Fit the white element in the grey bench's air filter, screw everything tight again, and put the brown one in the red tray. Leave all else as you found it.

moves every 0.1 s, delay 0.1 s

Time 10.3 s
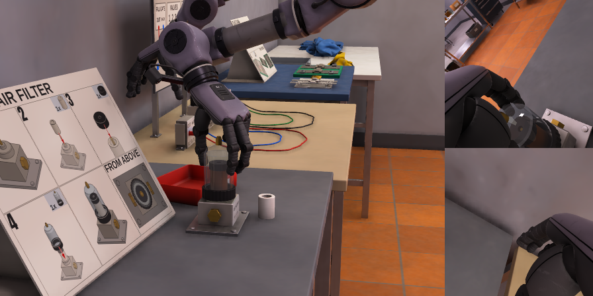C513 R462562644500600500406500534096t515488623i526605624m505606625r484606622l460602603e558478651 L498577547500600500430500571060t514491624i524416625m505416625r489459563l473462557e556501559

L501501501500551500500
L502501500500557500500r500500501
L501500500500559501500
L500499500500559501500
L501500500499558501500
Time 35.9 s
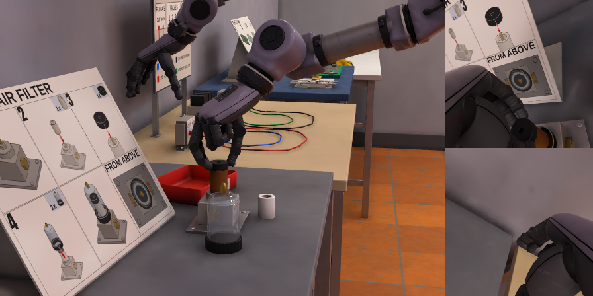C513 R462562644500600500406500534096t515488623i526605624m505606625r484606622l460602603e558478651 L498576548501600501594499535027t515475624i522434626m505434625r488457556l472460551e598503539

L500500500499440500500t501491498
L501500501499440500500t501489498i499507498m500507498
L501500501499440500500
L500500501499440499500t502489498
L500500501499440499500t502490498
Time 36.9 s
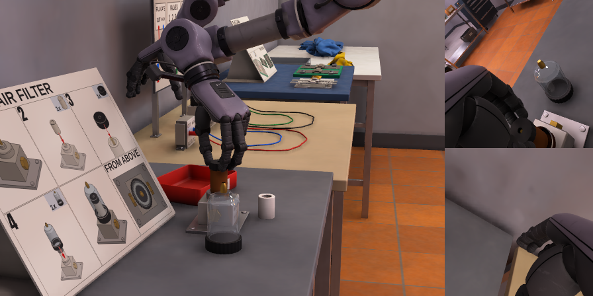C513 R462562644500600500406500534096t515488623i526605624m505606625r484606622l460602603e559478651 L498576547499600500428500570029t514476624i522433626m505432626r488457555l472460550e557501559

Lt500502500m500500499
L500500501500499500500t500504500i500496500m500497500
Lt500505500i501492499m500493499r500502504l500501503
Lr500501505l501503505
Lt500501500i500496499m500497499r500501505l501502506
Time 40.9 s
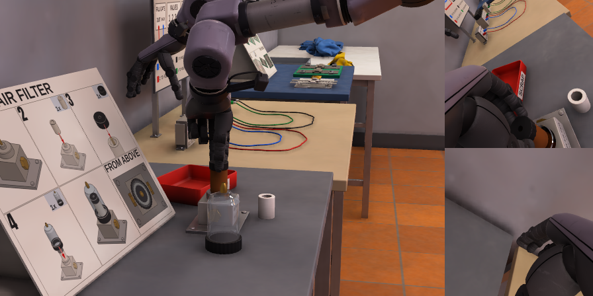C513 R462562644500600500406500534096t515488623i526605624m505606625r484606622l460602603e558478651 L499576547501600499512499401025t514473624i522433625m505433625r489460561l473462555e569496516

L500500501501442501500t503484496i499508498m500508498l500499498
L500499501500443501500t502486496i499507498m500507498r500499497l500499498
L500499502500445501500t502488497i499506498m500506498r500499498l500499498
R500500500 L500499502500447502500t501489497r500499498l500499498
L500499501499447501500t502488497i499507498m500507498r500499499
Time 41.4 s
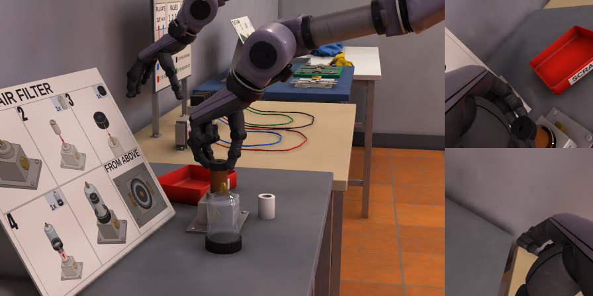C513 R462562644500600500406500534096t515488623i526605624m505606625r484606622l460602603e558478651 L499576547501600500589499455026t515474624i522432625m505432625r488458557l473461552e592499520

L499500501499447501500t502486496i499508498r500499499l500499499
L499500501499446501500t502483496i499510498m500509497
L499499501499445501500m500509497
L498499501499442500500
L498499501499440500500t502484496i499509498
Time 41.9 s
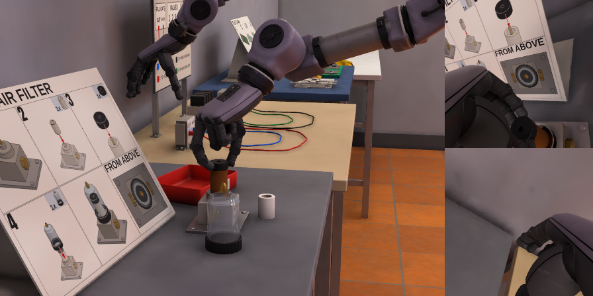C513 R462562644500600500406500534096t515488623i526605624m505606625r484606622l460602603e558478651 L499576548501600501589499546026t515473624i522433625m505433625r488457556l472460551e598503541

L499499500499440500500t502486496i499507498m500507497
L499500500499440500500t502488497i500506499m500506498
L499500500499440500500t502489497i500505498m500505498
L499499500499441499500
L499499500499441499500t502490498i500504499
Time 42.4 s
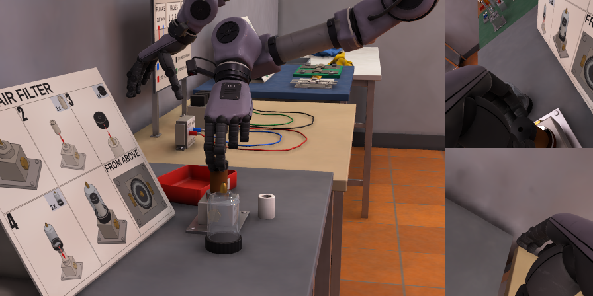C513 R462562644500600500406500534096t515488623i526605624m505606625r484606622l460602603e559478651 L498576547499600501505499600026t515474624i522433625m505433625r488457556l472460551e579505558

L499499499500440499500t501496499i500502500m500502499
L500499499500442499500t500501500i500500501m500501500
L500499499500459499500m500499500
Lt500501500i500499500
L501500501500496499500t500501500
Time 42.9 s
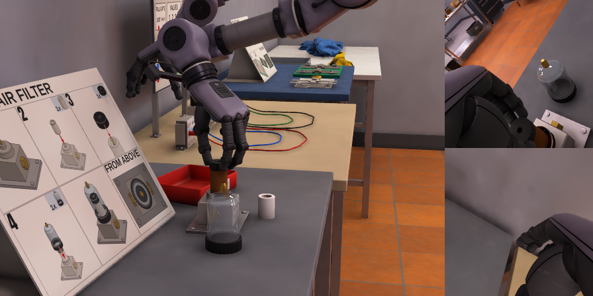C513 R462562644500600500406500534096t515488623i526605624m505606625r484606622l460602603e559478651 L498576547499600500426499567029t515476624i522432626m505431625r488457556l472460551e556501559

Lt500502500i500497500m500498500
L499499500t500506500i501494500m500495500r500501502l500501502
Lt500505500m500495500r500501505l500501504
Lt500503500m500497500r500501505l501502505
L500500500500505500500r500501505l500502505
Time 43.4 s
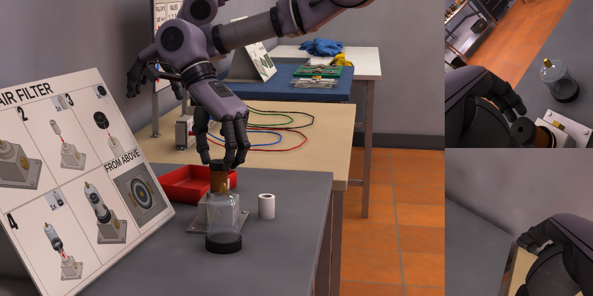C513 R462562644500600500406500534096t515488623i526605624m505606625r484606622l460602603e558478651 L498576547500600500426500567040t515481624i523426626m505426625r488458559l473461554e555500559

L500501500500525500500r500501505l500501504
L501501501500546500500r500501505l500500503
L502501502500557500500
L501500501500559500500l500500501
L500500500499560501500
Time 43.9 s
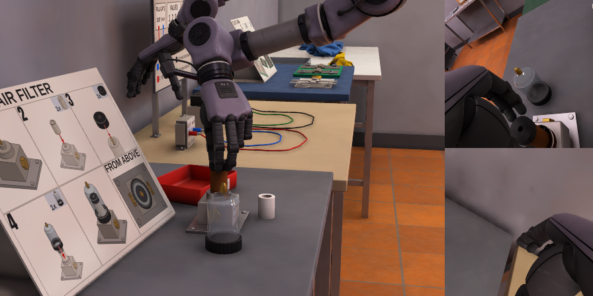C513 R462562644500600500406500534096t515488623i526605624m505606625r484606622l460602603e558478651 L498576547500600501478499598040t515481624i523426626m505426625r489460566l473462559e567503560

L501500501499561501500
L501500501500559501500
L500499500500559501500
L501499499500559501500
L502500500500559501500
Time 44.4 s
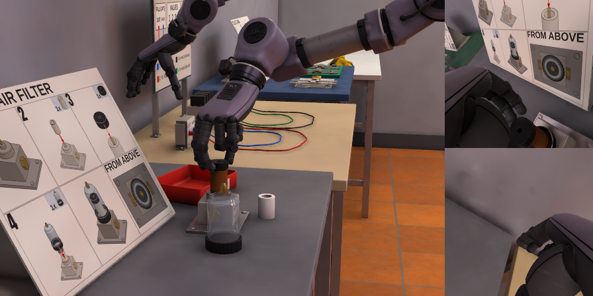C513 R462562644500600500406500534096t515488623i526605624m505606625r484606622l460602603e558478651 L498576548501600500574499567040t515481624i523426626m505426625r489460566l473462559e591505551

L501499500501557501500
L500499500501555501500
L500499499501554501500
L500499499501552500500
L500499499501552500500
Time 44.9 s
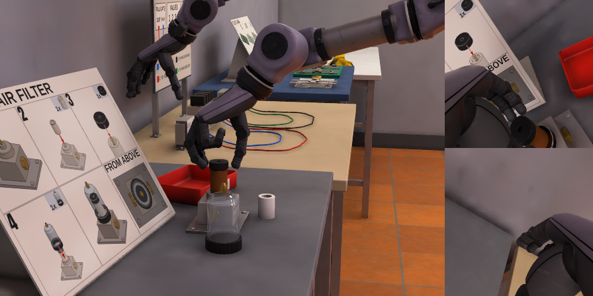C513 R462562644500600500406500534096t515488623i526605624m505606625r484606622l460602603e558478651 L499576548500600499597500476040t515481624i523426626m505426625r489460566l473462559e598501531

L500499499501553500500
L500499500501555500500
L500499500501557499500
L499498500501559499500
L499498500501561499500
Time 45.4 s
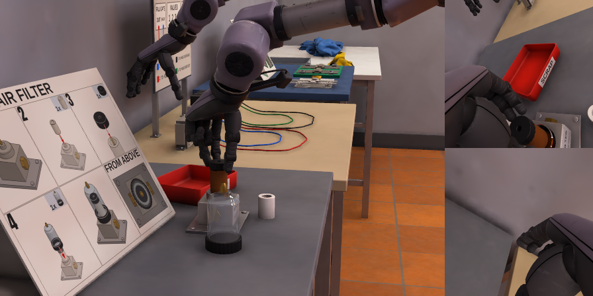C513 R462562644500600500406500534096t515488623i526605624m505606625r484606622l460602603e559478651 L499577547500600498537499407040t515481624i523426626m505426625r489460566l473462559e581496514

L499498499501560499500
L499499500501560499500
L499499500500559499500t500497500i500504500m500503500
L499499501500559499500t500495500i499506500m500505500
L500499501499559498500t500495500
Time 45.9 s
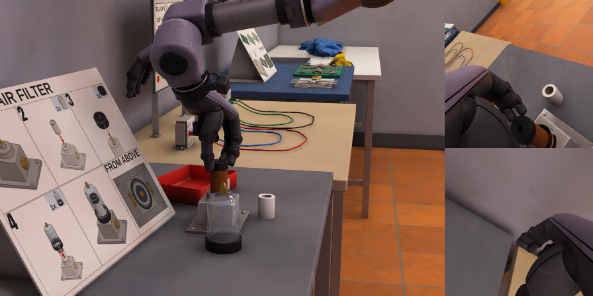C513 R462562644500600500406500534096t515488623i526605624m505606625r484606622l460602603e559478651 L499576547498600500438499422037t515480624i523428626m505427625r489460566l473462559e557497527

L499499501499560498500t500496500i500505500m500505500
L499499501499550499500t500496500m500504500
L500499501499528499500t500498500m500501500
L500499499499498499500t501488497i499507498m500504498r500500498l500500499
L500500499499469500500t502478493i499512496m500509496r500500497l500500497
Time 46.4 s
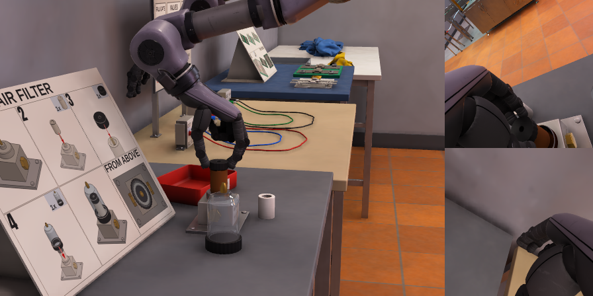C513 R462562644500600500406500534096t515488623i526605624m505606625r484606622l460602603e559478651 L499576547500600500401500485029t515476625i522432626m505432625r489460566l473462559e546497547

L501500499499450500500t502478493
L501499499500442500500i499512497m500510497r500500497
L501499500501440500500t503480494r500500497l500500498
L501499500501441500500l500500498
L501499500501441500500t504482495r500500497l500500498
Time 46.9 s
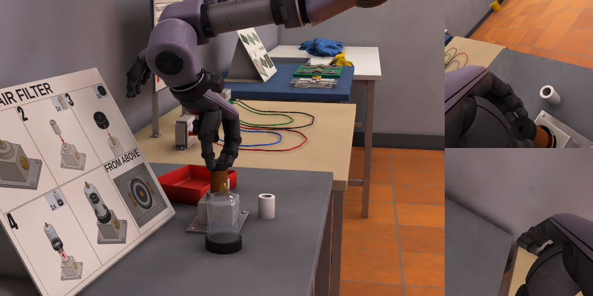C513 R462562644500600500406500534096t515488623i526605624m505606625r484606622l460602603e558478651 L499576547500600499450499414025t514473624i522433625m505433625r489459561l473462556e555497529

L501499501501441501500t504484495i499510497m500508497l500499498
L501500501501440501500t503486497i499509498m500507498r500499497l500499498
L501500501501440501500t503487497m500506498l500499498
L501499501501441501500i499508498r500499498l500499498
L501499501500444501500t502487497r500499498
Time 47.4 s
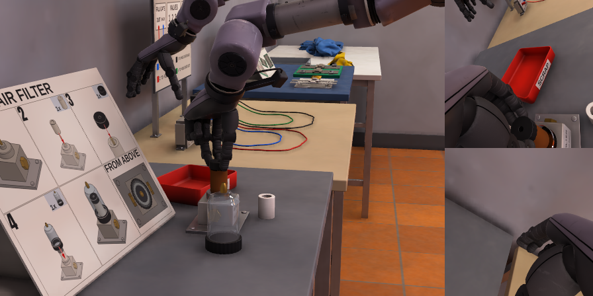C513 R462562644500600500406500534096t515488623i526605624m505606625r484606622l460602603e558478651 L499576547501600499549499413026t515474624i522433626m505433625r488459557l473461552e579496513

L501500501500445501500t502489497i499507498m500505498r500499499l500499499
L500500501500447501500r500499499l500499499
L500499501500447501500t502490498m500505499
L500499501499447501500t502488497
L500500501499447501500t502486497i499509498m500506498
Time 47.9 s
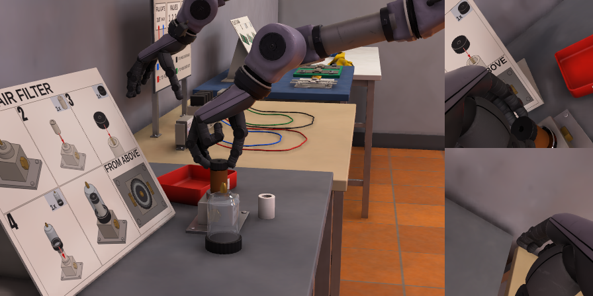C513 R462562644500600500406500534096t515488623i526605624m505606625r484606622l460602603e558478651 L499576547501600501599499489026t515474624i522433626m505433625r488457556l472460551e597501528

L499500501499445501500
L499499501499442501500t502487497i499508498
L499499501499441500500t502488497m500505498
L499500501499441500500i499507498
L499500500499441500500t502489497
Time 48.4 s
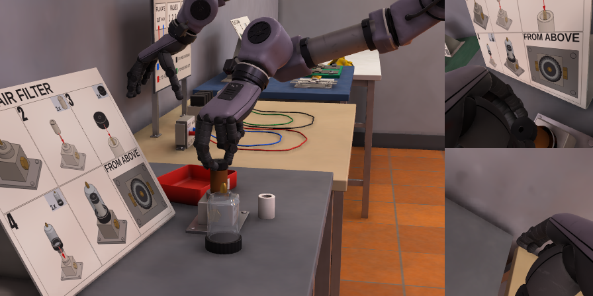C513 R462562644500600500406500534096t515488623i526605624m505606625r484606622l460602603e559478651 L498576547500600501564499577026t514474624i522433626m505433625r488457556l472460551e593505549

L499499500499440500500m500504499
L499499500500440500500t503488497
L499499500500440499500t503487497m500505499
L499499500500440499500t501495499i500503499m500502499
L499499500500441499500t500501500i500501500m500500499
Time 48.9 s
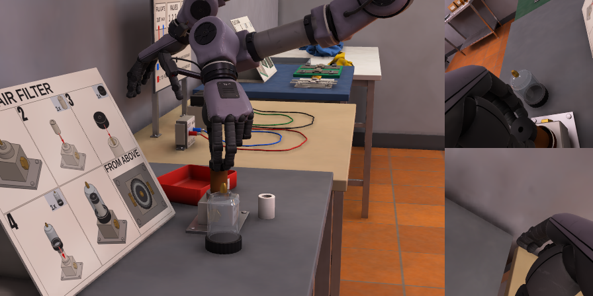C513 R462562644500600500406500534096t515488623i526605624m505606625r484606622l460602603e559478651 L498576547499600501466499594026t514474624i522433625m505433625r488457556l472460551e570504560

L499499500500457499500i500499500m500500499
L499499500500480499500t500501500m500499500
L501500501500494499500t500501500i500499500
Lt500502500i500498500m500499500
Lt500505500i501494500m500495500r500501502l500501501
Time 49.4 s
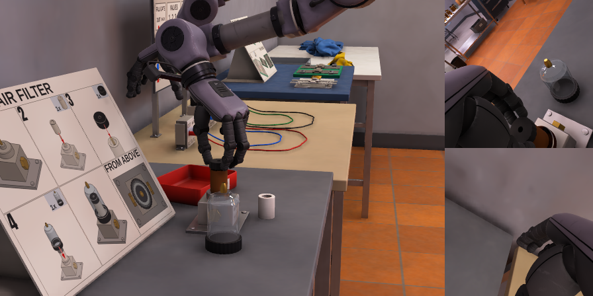C513 R462562644500600500406500534096t515488623i526605624m505606625r484606622l460602603e559478651 L498576547499600500425500567030t514476624i522432626m505431625r488457556l472460551e555500559

Li501493499r500501505l500501504
Lt501503500i500496499r500503506l501502506
L500500500500511500500i500499500r500502506l501502506
L500500500500532500500r500501505l500501504
L501501501500550500500r500500504l500500503
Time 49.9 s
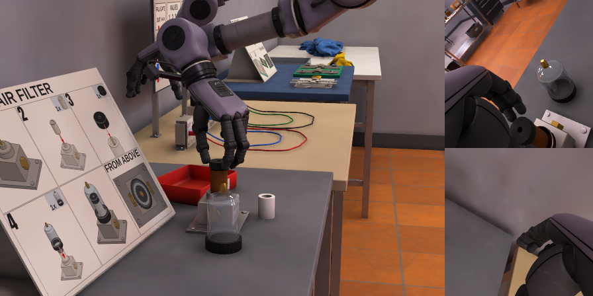C513 R462562644500600500406500534096t515488623i526605624m505606625r484606622l460602603e558478651 L498576547500600500433500574040t515480624i523425625m505426625r489460562l473462557e556501559

L501501501500558500500
L500500501500560500500
L500499501499559501500
L501500501500560501500
L502500500500560501500
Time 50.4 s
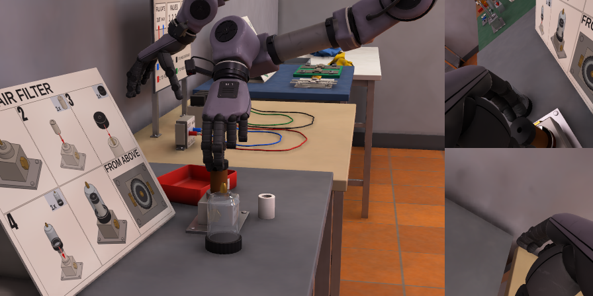C513 R462562644500600500406500534096t515488623i526605624m505606625r484606622l460602603e558478651 L498576548501600500527500596040t515481624i523426625m505426625r489460566l473462559e579505558

L501499499500560501500
L501499500500560501500
L501500500501558501500
L501499499501555501500
L500499499501554501500
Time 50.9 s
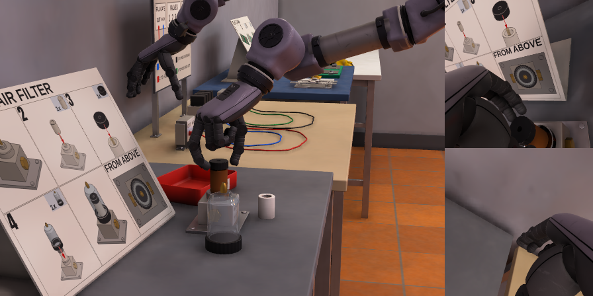C513 R462562644500600500406500534096t515488623i526605624m505606625r484606622l460602603e558478651 L499576548501600499596499526040t515481624i523426625m505426625r489460566l473462559e597504542

L500499499501554501500
L500499499501553501500
L500499499501552500500
L500499500501553499500
L499499500501555499500
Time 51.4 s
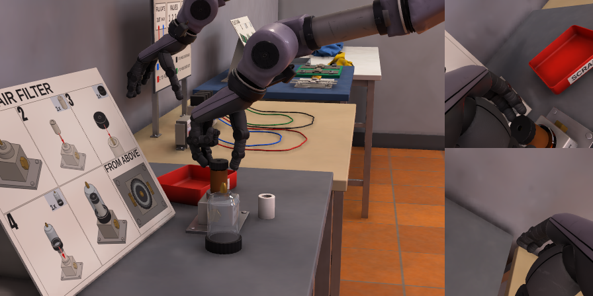C513 R462562644500600500406500534096t515488623i526605624m505606625r484606622l460602603e559478651 L499576547500600499579499439040t515481624i523426625m505426625r489460566l473462559e593499520

L500499500501558499500
L499498500502560499500
L499498500502559499500
L498499500501560499500
L499499500500559499500i500501500
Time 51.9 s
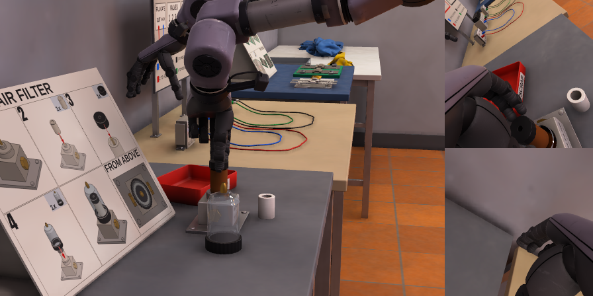C513 R462562644500600500406500534096t515488623i526605624m505606625r484606622l460602603e559478651 L499576547499600499490499401040t515481624i523426625m505426625r489460566l473462559e569496516

L499499500500560499500t500496500i500504500m500504500
L499499500500560498500i500505500
L500499501499559498500t500496500i500505500m500504500
L499498501499558499500t500497500i500505500m500504500
L500499501499543499500t500497500m500504500
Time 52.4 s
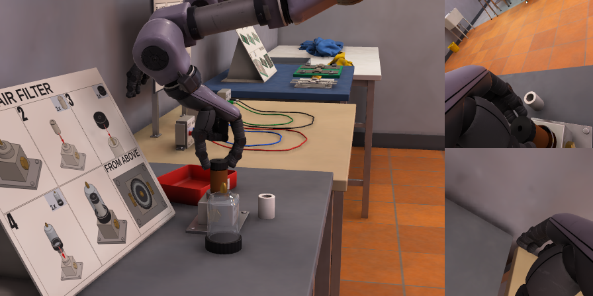C513 R462562644500600500406500534096t515488623i526605624m505606625r484606622l460602603e559478651 L498576547499600501409499460031t515477624i522431625m505430625r489460566l473462559e548497538

Lt500497500i500501500
L500499499499489499500t500499500i500502500m500501500
L500500499499461500500t501487497i499508498m500506498r500500499l500500499
L501500499499446500500t502475492i499514496m500511496r500500497l500500497
L501500500500441500500t503474491i499515495m500513495
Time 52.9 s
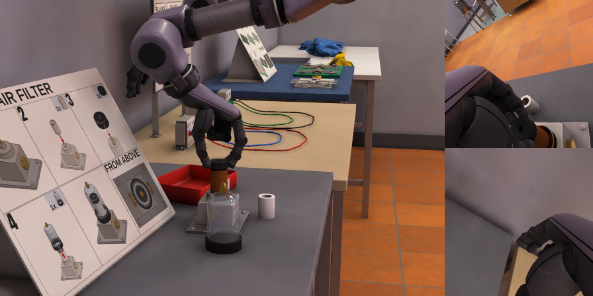C513 R462562644500600500406500534096t515488623i526605624m505606625r484606622l460602603e558478651 L498576547500600499411499454026t515474624i522433626m505433625r489460565l473462559e547497542

L501499500501440500500t503476493r500500497
L501499500501440500500t503479494i499513497m500511496r500500497l500500498
L500499501501441500500t503481495i499512497m500510497l500500498
L500499501501440501500t503483495i499510497m500508497r500500497l500500498
L501499501501439501500t502486497i499509498m500507498r500499497l500499498
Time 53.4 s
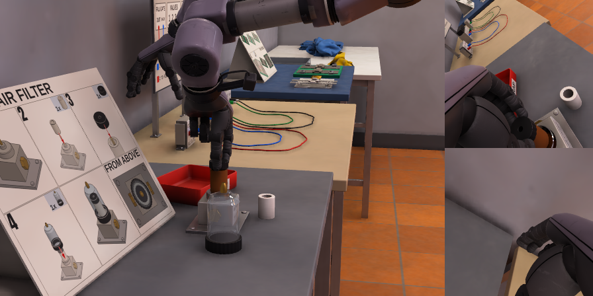C513 R462562644500600500406500534096t515488623i526605624m505606625r484606622l460602603e558478651 L499576547501600499494499400025t515474624i522434626m505434625r489460560l473462555e565496519

L501500500501440501500t501489497i499507498m500505498l500499498
L500500501501441501500t501491498r500499498l500499498
L500499501500444501500t501492498i499506498m500504498r500499498l500499498
L500499501500447501500t501491498
L500499501500447502500t502489497i499508498m500506498r500499499l500499499
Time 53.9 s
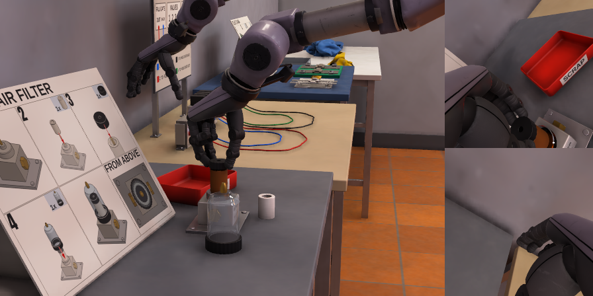C513 R462562644500600500406500534096t515488623i526605624m505606625r484606622l460602603e558478651 L499576547502600500582498443026t515474624i522433625m505433625r488458557l472461552e589498517

L500499501500448501500t502486497i499509498m500507498r500499499
L500500501499447501500t502484496i499510498m500508498
L499500501499447501500
L499499501499443501500t502486496
L499499500500441500500t502487497i499508498m500507498
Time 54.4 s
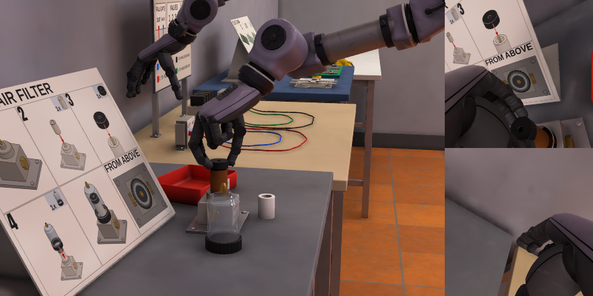C513 R462562644500600500406500534096t515488623i526605624m505606625r484606622l460602603e558478651 L498576548501600501595499531025t515474624i522433626m505433625r488457555l472460551e598503538

L499500500499441500500t502489497m500506498
L499500500499440500500t501490498i499507498m500505498
L499499500499441500500t501491498i500506498m500504498
L499499500499440500500t501491498
L499499500499440499500
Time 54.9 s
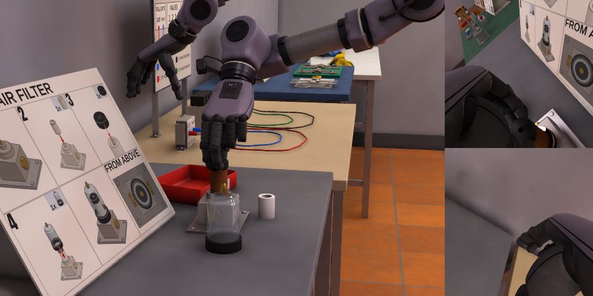C513 R462562644500600500406500534096t515488623i526605624m505606625r484606622l460602603e559478651 L498576547500600501521499598026t515474624i522434625m505434625r488457555l472460551e584505556

L499499500500441499500t501492498i500505499m500504499
L500499500500440499500t501497500i500502500m500501500
L500499500500444499500t500501500i500499500m500500501
L500499500499463499500m500499500
L500499500500484499500t500501500
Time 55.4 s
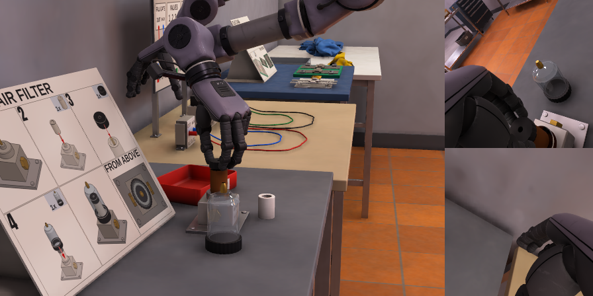C513 R462562644500600500406500534096t515488623i526605624m505606625r484606622l460602603e559478651 L498576547499600500436499577028t514475624i522432626m505432626r488457555l472460551e558501559

Lt501501500i500499500m500500499
Lt501503500i500497500m500497499
Lt500506500i501493500m500495500r500501503l500501502
Lt500504500r500501505l501502505
Li500497500r500501505l501502506
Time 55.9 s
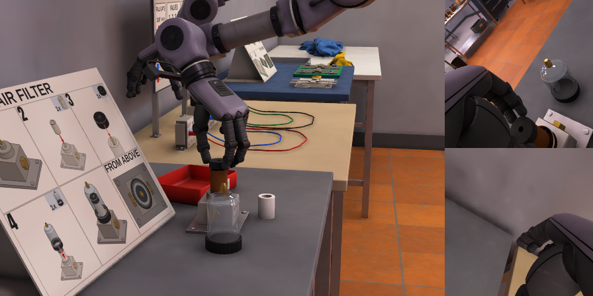C513 R462562644500600500406500534096t515488623i526605624m505606625r484606622l460602603e558478651 L498575547500600500426500567038t515480624i523427626m505428625r488458557l472461552e555500559

L500500500500516500500m500499500r500501506l500501505
L500501500500539500500m500499500r500501505l500500503
L501501502500555500500r500501505l500500502
L501501501499559500500
L500500501499560501500
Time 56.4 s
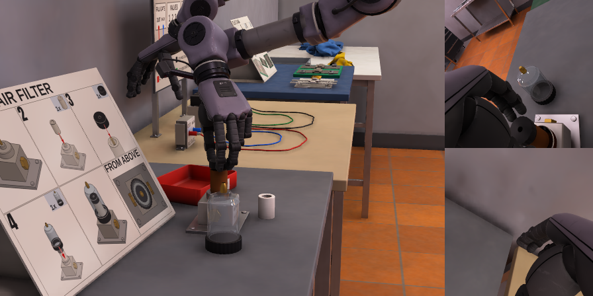C513 R462562644500600500406500534096t515488623i526605624m505606625r484606622l460602603e558478651 L498576547500600501471499596040t515481624i523425626m505426625r489460565l473462559e565503560

L501500501500560501500
L502500501500560501500
L501499500500559501500
L501499500500560501500
L501499500500559501500
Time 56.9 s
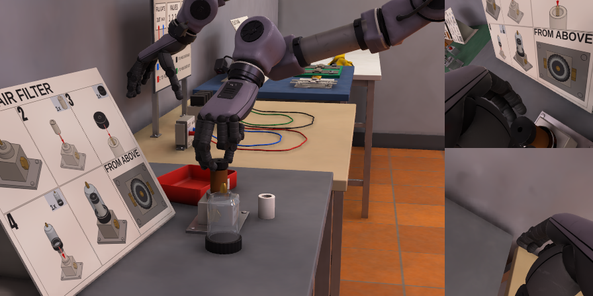C513 R462562644500600500406500534096t515488623i526605624m505606625r484606622l460602603e558478651 L498576548501600500568499573041t515481624i523426626m505426625r489460566l473462559e590505552

L501499499501558501500
L501499499501555501500
L500499499501555501500
L500499500501552501500
L500499500501552500500
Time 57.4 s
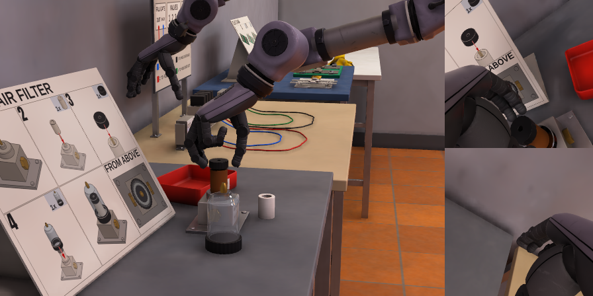C513 R462562644500600500406500534096t515488623i526605624m505606625r484606622l460602603e558478651 L499576548501600499599499483041t515481624i523426626m505426625r489460566l473462559e598502532

L501499499501553500500
L500499499501554500500
L500499499501557500500
L499499500501558499500
L499498500501559499500
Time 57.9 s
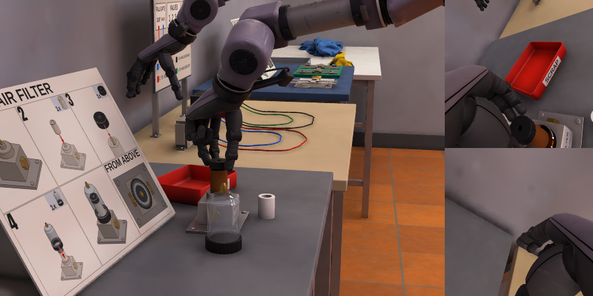C513 R462562644500600500406500534096t515488623i526605624m505606625r484606622l460602603e559478651 L499576547500600499544499410041t515481624i523426626m505426625r489460566l473462559e583496514

L499498500501560499500
L499499500501560499500
L499499501501560499500t500498500i500502500m500502500
L499499501500559499500t500495500i499506500m500505500
L500499500499559499500t500495500
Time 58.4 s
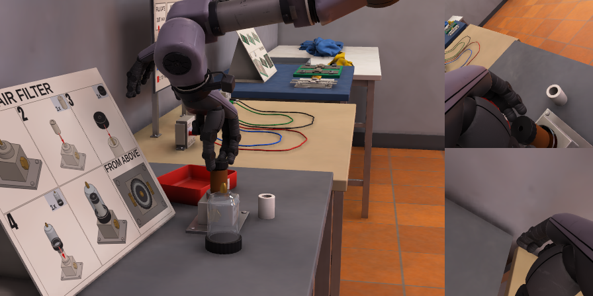C513 R462562644500600500406500534096t515488623i526605624m505606625r484606622l460602603e559478651 L498576547499600500444499417039t515480624i523427626m505427625r489460566l473462559e558497525

L500499501499559499500t500495500i499506500m500505500
L499499501499556499500t500496500m500504500
L499499501499537499500t500501500i500502500m500501500
L500499500499512499500t501490497i499507498m500504498r500500499l500500499
L500499499499480499500t502479493i499512496m500509496r500500497l500500497
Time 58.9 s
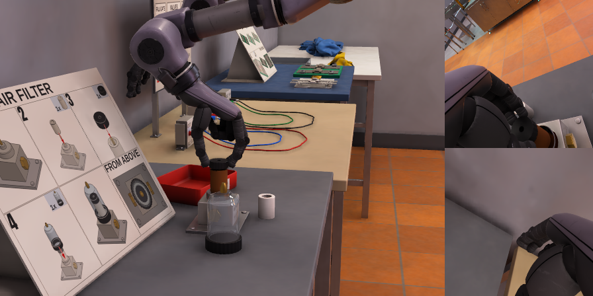C513 R462562644500600500406500534096t515488623i526605624m505606625r484606622l460602603e559478651 L498575547499600501401500485029t515476624i522432626m505432626r489460566l473462559e546497546

L500500499499456500500t502476492i499513496m500511496
L501499499500444500500t502478493r500500497
L501499500500441500500t503478493i499514496m500511496r500500497l500500498
L501499500501440500500i499513496l500500498
L501499500501439500500t504480494i499512497m500510497r500500497l500500498
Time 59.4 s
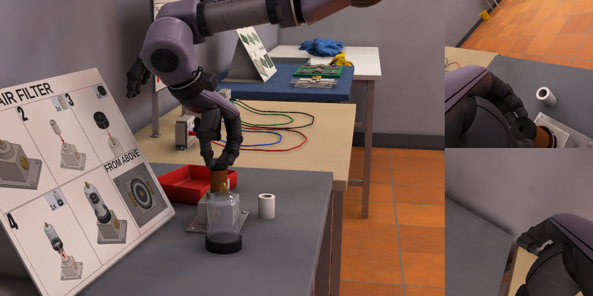C513 R462562644500600500406500534096t515488623i526605624m505606625r484606622l460602603e558478651 L499576547500600499442499418025t514473624i522433625m505434625r489460562l473462555e553497531

L501499500501441500500t503481495m500509497l500499498
L501499501501440501500t503482495i499511497m500508497r500499497l500499498
L501500501501440501500t503483495i499510497r500499497l500499498
L501500501501441501500t503485496i499509498m500506498l500499498
L500499501501443501500t502486497r500499498
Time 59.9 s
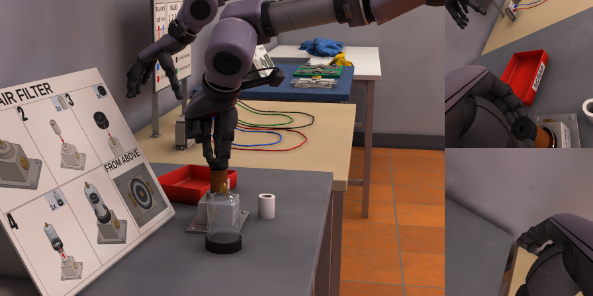C513 R462562644500600500406500534096t515488623i526605624m505606625r484606622l460602603e558478651 L499576547501600499542499409025t515473624i522433625m505434625r488459557l473461552e577496513

L500499501500445501500l500499499
L500499501500446501500r500498499
L500500501500447501500t502487497i499508498
L500500501499448501500t502488497m500505499
L500500501499447501500t502489497i499507498m500504499
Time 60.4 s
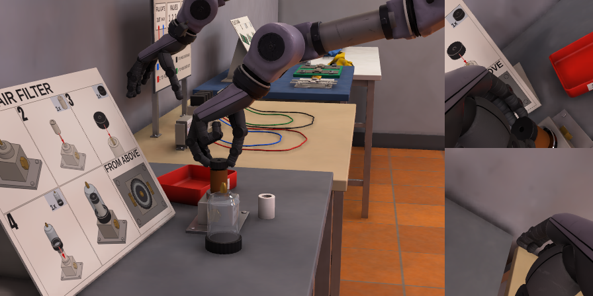C513 R462562644500600500406500534096t515488623i526605624m505606625r484606622l460602603e558478651 L499575547501600501598499481026t515474624i522433626m505433625r488457556l472460551e596500526

L500500501499445501500t501490498
L499500501499443501500t501491498
L499500501499440500500
L499499500499440500500t502490497
L499499500499440500500t502489497
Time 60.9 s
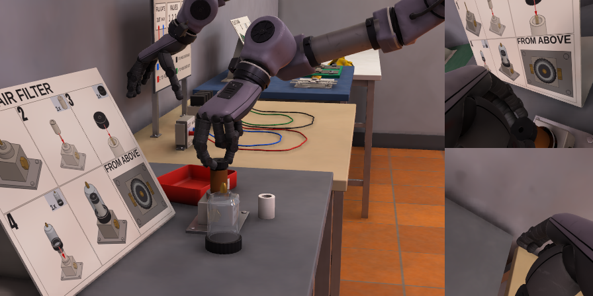C513 R462562644500600500406500534096t515488623i526605624m505606625r484606622l460602603e559478651 L498575548500600501577499564026t514474624i522433625m505433625r488457556l472460551e594504547

L499499500499441500500t502488497
L499498500499440500500t502486497i499508498m500506498
L499497500500441499500t503485497
L499496500500441499500t503485496i499509498
L499496499500440499500
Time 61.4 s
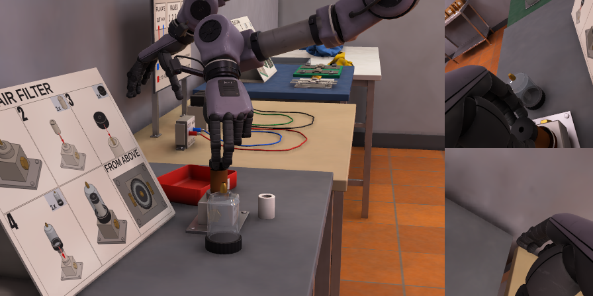C513 R462562644500600500406500534096t515488623i526605624m505606625r484606622l460602603e559478651 L498575547499600501474499597026t515474624i522433626m505433625r488457556l472460551e572504559

L499496499499448499500t502488497i499508498m500505498
L500497499500470499500t501489497
L500498500500489499500
Lm500504499
hold
